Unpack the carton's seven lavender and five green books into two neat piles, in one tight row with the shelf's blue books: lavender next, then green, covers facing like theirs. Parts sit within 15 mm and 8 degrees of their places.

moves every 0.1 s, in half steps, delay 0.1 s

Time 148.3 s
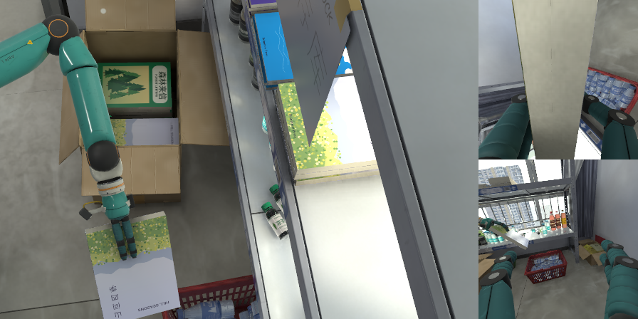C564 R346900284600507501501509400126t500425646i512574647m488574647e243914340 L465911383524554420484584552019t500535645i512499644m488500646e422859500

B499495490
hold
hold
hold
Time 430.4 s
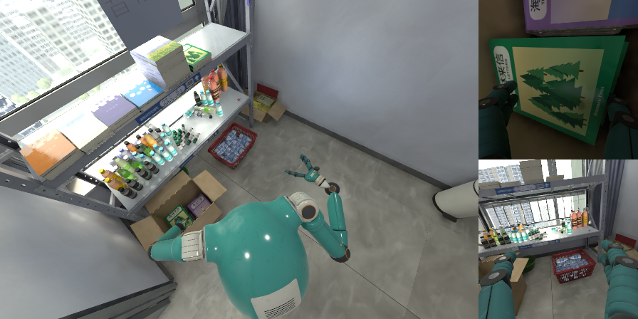C560 R566727367430508571572509569126t500425646i512574647m488574647e601739253 L354859301474593525567536435126t500578643i512429646m488429647e374738251

L484436522514500514500t500467507
L480432524518500516500t500466507
L478430526520500518500t500466507e492472460
L478428528522500520500t500465507
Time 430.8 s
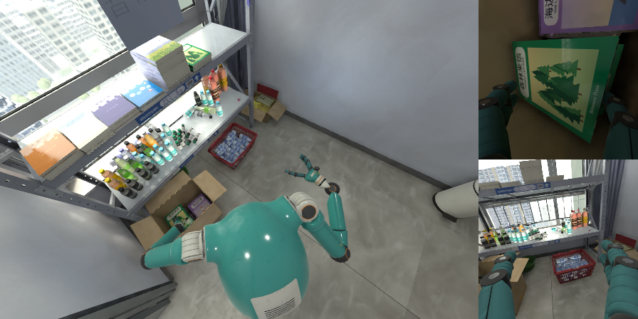C560 R566727367430508571572509569126t500425646i512574647m488574647e601739253 L354847300469590530565543438126t500577644i512429646m488429647e371732242

L480430528524500524500
L482442526526500526500t500464506
L484454526528500526500t500464506
L486460524530500526500t500465506
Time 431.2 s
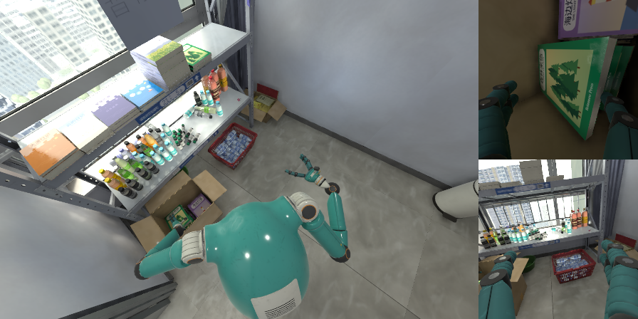C560 R566727367430508571572509569126t500425646i512574647m488574647e601739253 L354834301459582539559557443126t500574645i512429646m488429647e371727233

L502470502524500522500t500488501
L502468502522500522500t500500501
L502470502520500520500t500507500
L502472500518500518500t500511499
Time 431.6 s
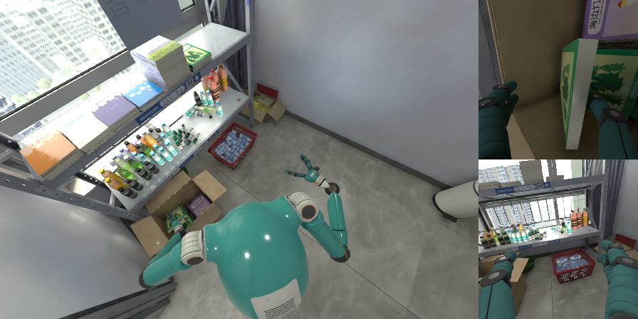C560 R566727367430508571572509569126t500425646i512574647m488574647e601739253 L351826304446566552548575454099t500545651i512429646m488429647e377732225

L502474500516502516500t500513497
L502478502516502516500t500512497
L502480502516500514500t500511497e518514490
L502480502514500514500t500508497
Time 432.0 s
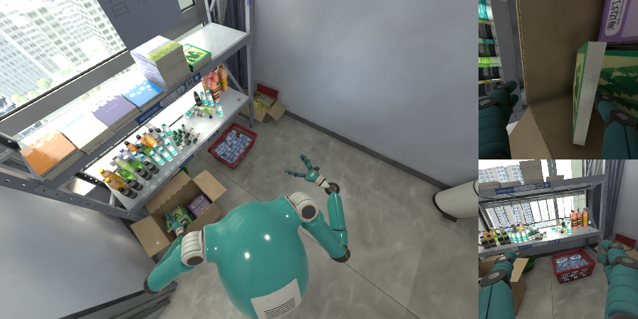C560 R566727367430508571572509569126t500425646i512574647m488574647e601739253 L351820304438551560537586465119t500566647i512429646m488429647e383736219

L500480502514500516500t500506498
L500480500518500518500t500503499
L500478500520500520500
L500486500514500512500
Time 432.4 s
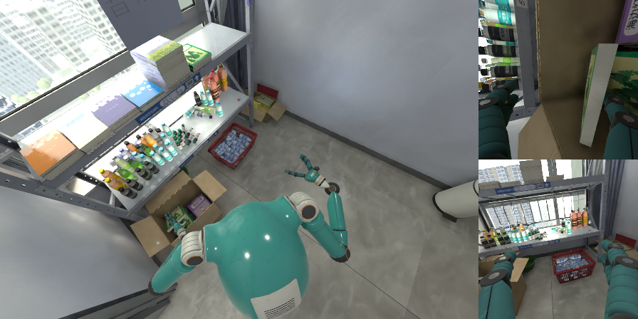C560 R566727367430508571572509569126t500425646i512574647m488574647e601739253 L351816304433537564527593474126t500576644i512429646m488429647e386738217

L500494502t500496502
Lt500495502
Lt500494502
Lt500494502
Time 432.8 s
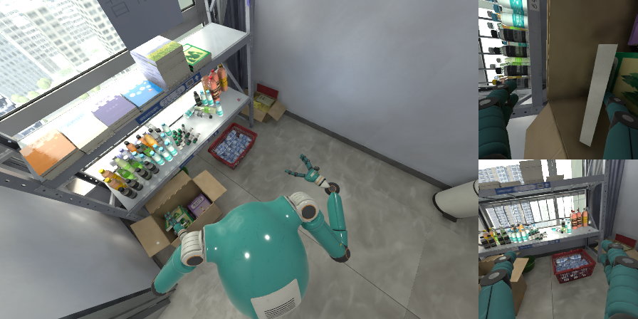C560 R566727367430508571572509569126t500425646i512574647m488574647e601739253 L351814304431530566522595479126t500577644i512429646m488429647e388740217

Lt500496502i500505500m500504500
L498506502496500498500i500513500m500512500
L496510504492500492500t500498501i500512500
L494512506490500490500i500512500m500511500
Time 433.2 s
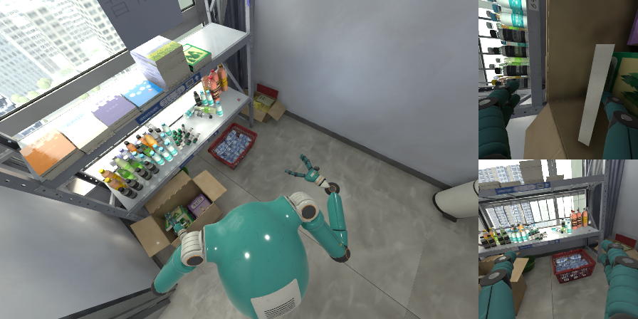C560 R566727367430508571572509569126t500425646i512574647m488574647e601739253 L351815304431531566523595478123t500575645i512435647m488434647e388740217

L494512504490500490500i500512500m500511500
L494512504490500490500i500512500m500511500
L492512506490500490500i500512500m500511500
L494512506490500490500i500512500m500511500
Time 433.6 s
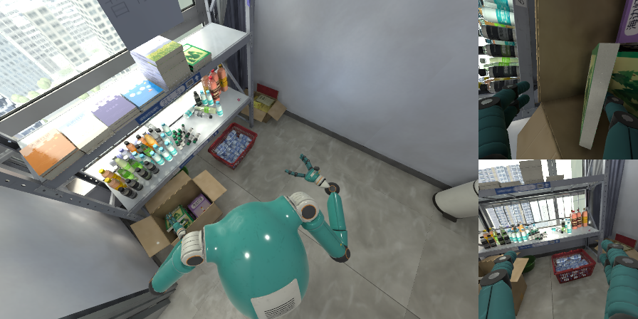C560 R566727367430508571572509569126t500425646i512574647m488574647e601739253 L350818305434542563530591471109t500576644i512450647m488448647e386738218

L494510506490500492500i500512500m500511500
L494512504490500490500i500512500m500512500
L494512504490500490500i500512500m500512500
L494512504490500490500i500511500m500512500
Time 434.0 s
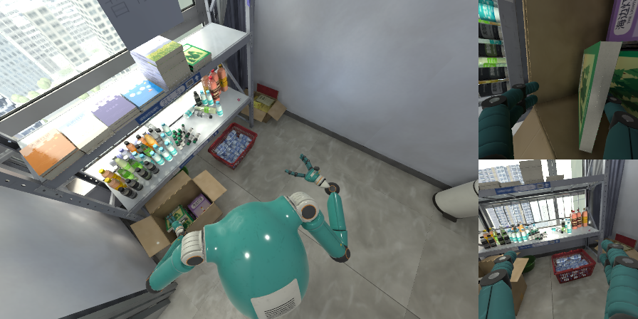C560 R566727367430508571572509569126t500425646i512574647m488574647e601739253 L349821306439552559538585464093t500575645i512466647m488463647e382735221

L494512504490500490500i500505500m500510500
L494512506490500490500i500504500m500506500
L492512506490500490500t500487502m500502499
L492512504490500490500t500476503i500509498m500507498
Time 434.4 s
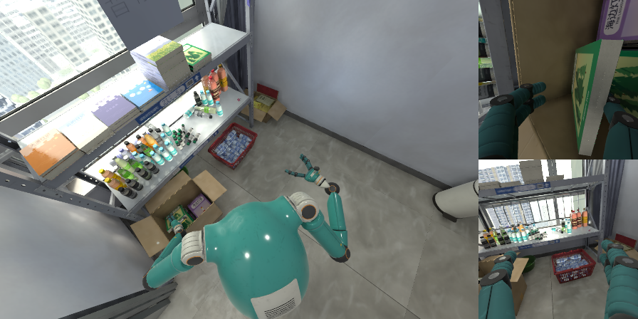C560 R566727367430508571572509569126t500425646i512574647m488574647e601739253 L348823307443560556543580459084t500575645i512473647m488474647e379734224

L492512504490500492500t500466502i500515495m500514495
L492518508t500464500i500519493m500519494
L486522514498500498500m500514495e498512524
L482530518t500474493i500518495m500518495e502520528
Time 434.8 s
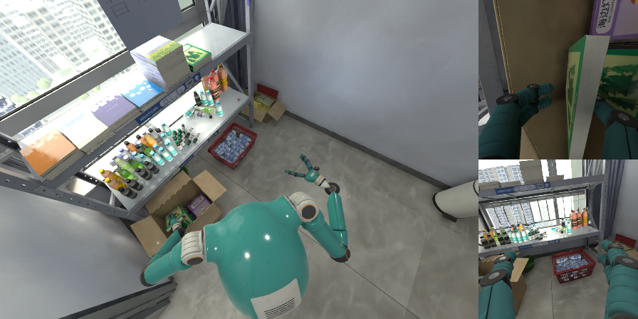C560 R566727367430508571572509569126t500425646i512574647m488574647e601739253 L347827308446566552548575454041t500545648i512487642m488486643e377733227

L480534520t500476491i500520496m500520495
L488522512t500493499i500479507m500481506
Lt500494501i500473506m500474506
L496504504t500494502i500471504m500472505
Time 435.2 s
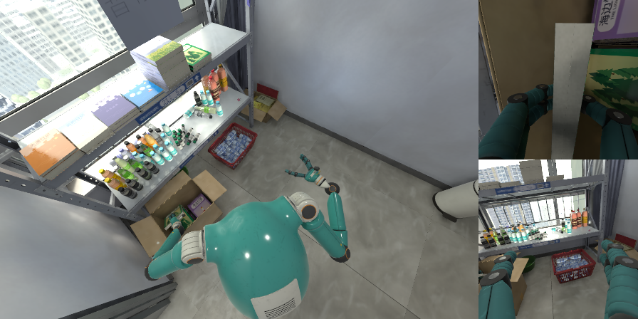C560 R566727367430508571572509569126t500425646i512574647m488574647e601739253 L344833311447567552549574454016t500528644i512495643m488495643e378737232

Li500488501m500488502
L498500500t500499500i500505500m500504500
L496504504t500501499i500506499m500506499
L494508506i500506499m500506499
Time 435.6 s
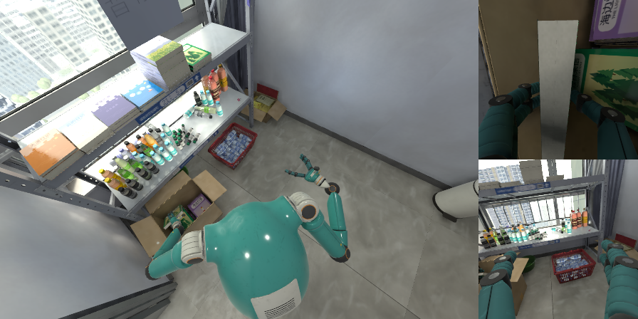C560 R566727367430508571572509569126t500425646i512574647m488574647e601739253 L344833311447567552548574454036t500526646i512472647m488472647e378737232

L496506504i500506500m500506500
Lt500499500i500505500m500505500
Lt500499500i500505500m500505500
Li500505500m500505500
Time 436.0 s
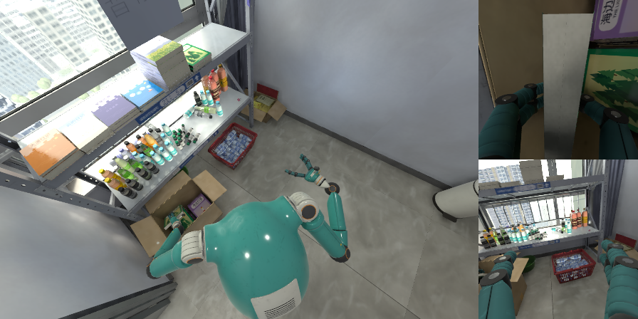C560 R566727367430508571572509569126t500425646i512574647m488574647e601739253 L343835312447567552549574454032t500529646i512480647m488480647e378738233

Lt500499500i500505500m500505500
Li500505500m500505500
L498498500i500505500m500505500
Li500505500m500505500
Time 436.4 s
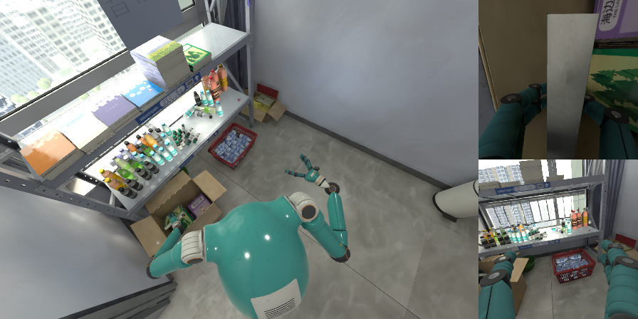C560 R566727367430508571572509569126t500425646i512574647m488574647e601739253 L343835312447567552549574454028t500530646i512485647m488486647e378738233

Lt500498499i500505500m500505500
L498498502i500505500m500505500
Lt500498500i500505500m500505500
Lt500498500i500501500m500501500
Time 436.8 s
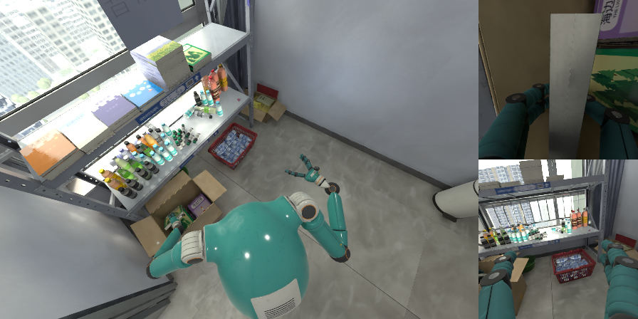C560 R566727367430508571572509569126t500425646i512574647m488574647e601739253 L343834312447567552549574454023t500531646i512491647m488491647e378738233

L498498500t500491498i500504498m500504498
Lt500481494i500511494m500511494
Lt500471489i500518490m500518490
L500498500t500472489i500517490m500518490
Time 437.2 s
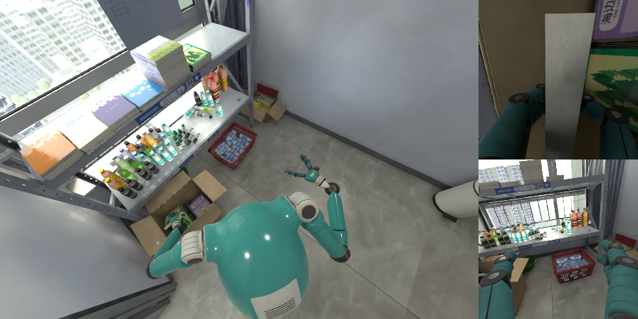C560 R566727367430508571572509569126t500425646i512574647m488574647e601739253 L343834312447567552548574454016t500529645i512495645m488495646e378738233

Lt500472489i500518491m500518490
L500496500
hold
L502492498i500518490
L508476494
L512456488
L512438486
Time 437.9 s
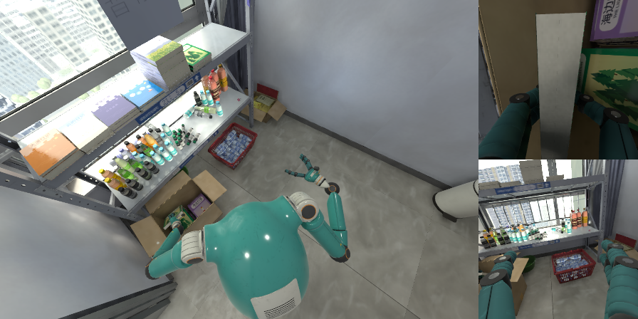C560 R566727367430508571572509569126t500425646i512574647m488574647e601739253 L343832311447567552549574454014t500527645i512496645m488496645e377737232

L512424488e470440480
L510410492502500504500e466428484
L504400496e468422488
L502394498504500504500e470414492
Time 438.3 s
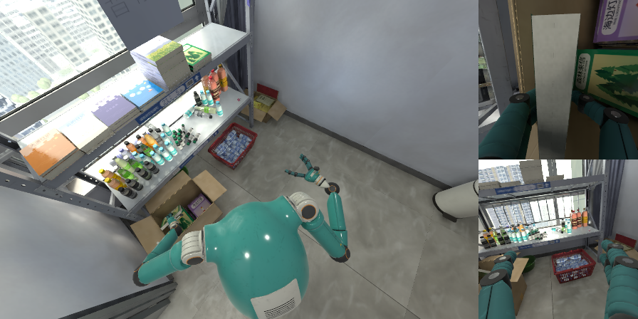C560 R566727367430508571572509569126t500425646i512574647m488574647e601739253 L346814309446566552548575454014t500527645i512496645m488496645e369719227

L502392498e472408498
L502392498504500504500e474398504
L502392498504500504500e476386520
Re500502500 L508398508504502504500e482390534
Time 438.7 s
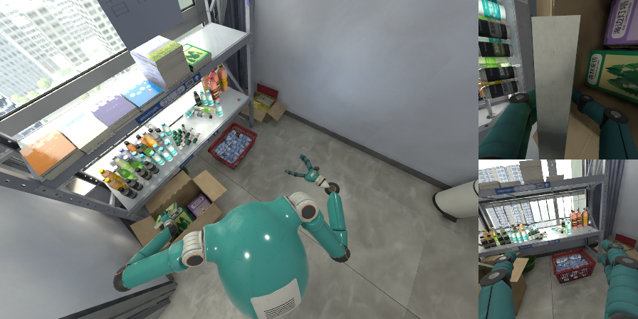C560 R566727367430508571572509569126t500425646i512574647m488574647e601739253 L346793309445565553547576455014t500527645i512496645m488496645e364702227

L518410520504508504500e488388552
L530426540504516504500e494414554
L544444556504524504500e500464524
L552454566504528504500e500494512
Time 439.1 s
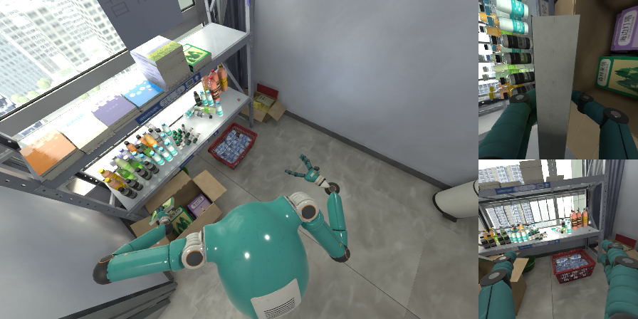C560 R566727367430508571572509569126t500425646i512574647m488574647e601739253 L350774313448563558542578454014t500527645i512496646m488496645e361679237

L554456574504530504500e498504512
L556458580504532504500e496500526
L556460578504534502500
L556460576504534502500
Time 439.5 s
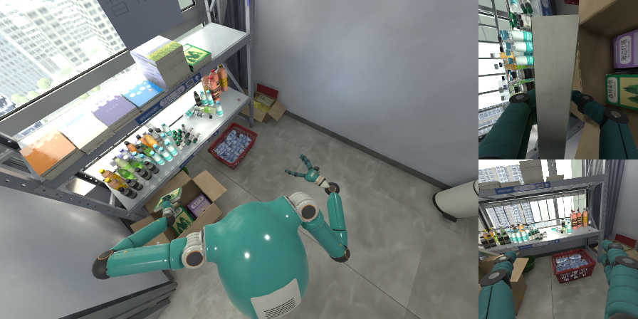C560 R566727367430508571572509569126t500425646i512574647m488574647e601739253 L362764330461560570529580448014t500527645i512495646m488496645e361677241

L556460576504532502500
L556460578504532502500
L556460580504532502500
L556460580504532502500e492540532
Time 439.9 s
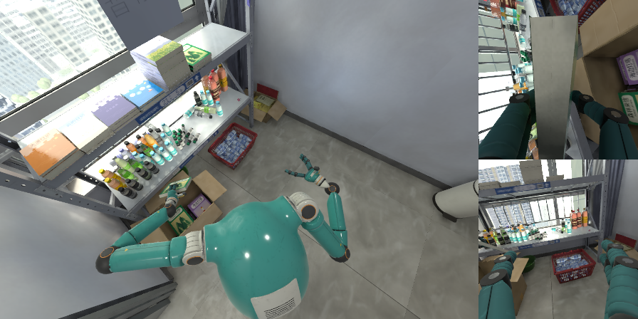C560 R566727367430508571572509569126t500425646i512574647m488574647e601739253 L375756347480558579515581444014t500527645i512495646m488495645e360682244

Re500502500 L556458580506534502500e494532542
Re496500500 L556456580506534500500e494526548
L554458576504532500500e496522550
L534472546504520500500e500512536
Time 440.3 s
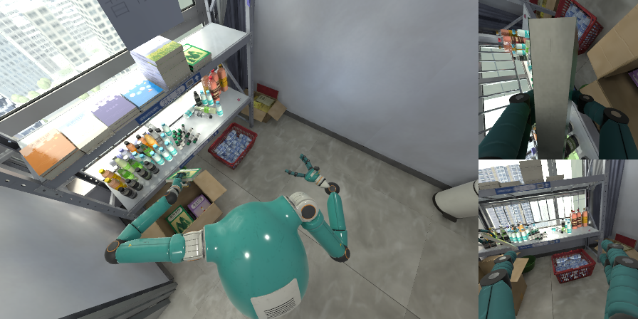C560 R566727367430508571572509569126t500425646i512574647m488574647e601739253 L388748365500556583501583444014t500527645i512495646m488495645e358690252

Le500498510
L498494500i500519489m500520489
hold
hold
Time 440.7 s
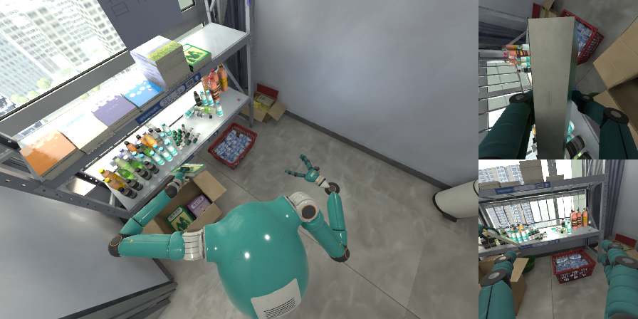C560 R566727367430508571572509569126t500425646i512574647m488574647e601739253 L393745371507555583496584445014t500527645i512495646m488496646e358692257

B502498498
B504494495
B506490492
B509486490
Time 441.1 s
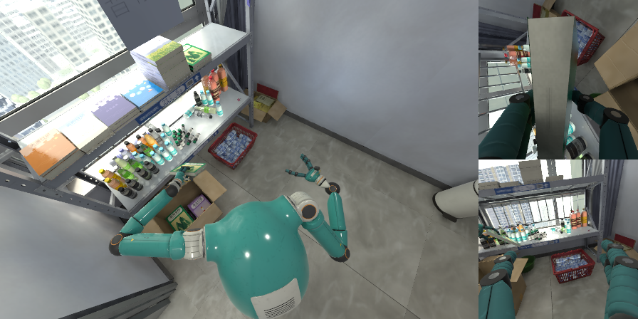C560 R568727368431508572572509569126t500425646i512574647m488574647e603739254 L395745374508554584496584446014t500527645i512495646m488496646e360692261

L502496500 B511483487
B513479483
B516476480
B518473478
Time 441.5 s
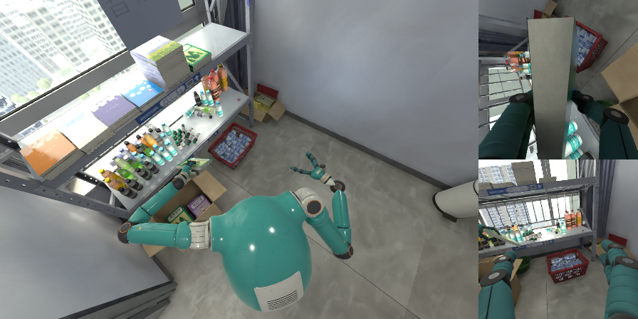C560 R577727372434508574575509566126t500425646i512574647m488574647e607739256 L404745384511554583494584446014t500527645i512495646m488496646e364692272

B519470477
B520468475
B521466473
B523464471
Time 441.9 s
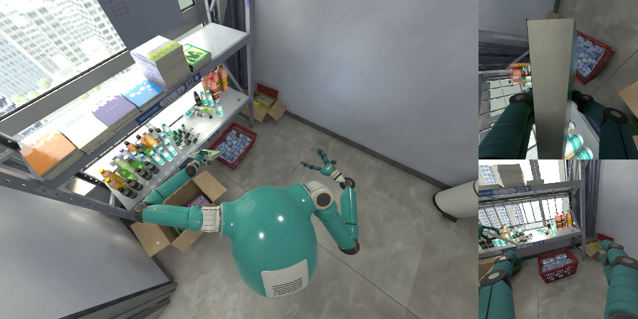C560 R597727379440508580580509559126t500425646i512574647m488574647e619739262 L426745406518554582489584447014t500527645i512495646m488496646e379692300

B524463470
B524462470
B524461470
B524461470
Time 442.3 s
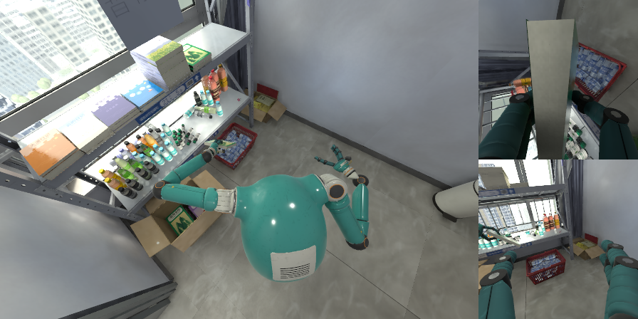C560 R617727385447508584584509553126t500425646i512574647m488574647e628739266 L449745425524554580485584448014t500527645i512495646m488496646e391692321

B523462470
B523463470
B523465471
B522466473
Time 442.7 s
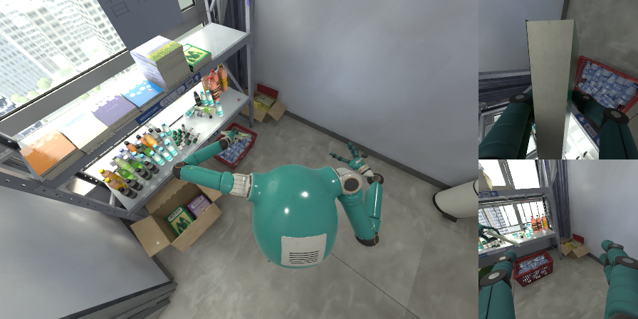C560 R642727389455508589589509545126t500425646i512574647m488574647e641739270 L478745445532554578480584449014t500527645i512495646m488496646e410692347

B520468475
B518471477
B517474479
B515477481
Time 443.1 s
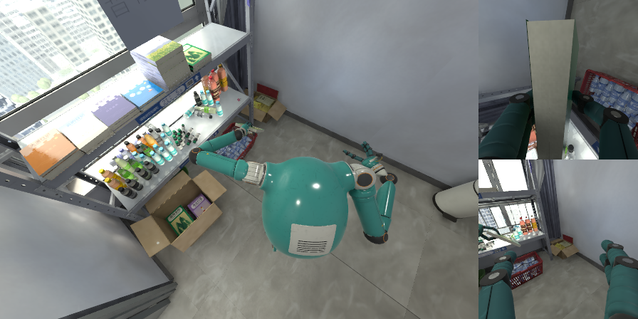C560 R662727391462508592592509538126t500425646i512574647m488574647e652739272 L503745460538555575476584451014t500527645i512495646m488496646e428692367

L498496498502500500500 B513480484
B511483487
L500496498 B508487490
B506491493
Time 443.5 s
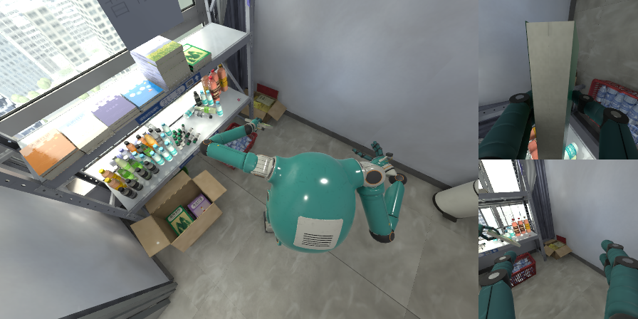C560 R676727392466508594594509533126t500425646i512574647m488574647e659739273 L520745468541554573473584453014t500527645i512495646m488496646e441692379

Lt500474490i500520488m500520488 B504495496
hold
hold
hold
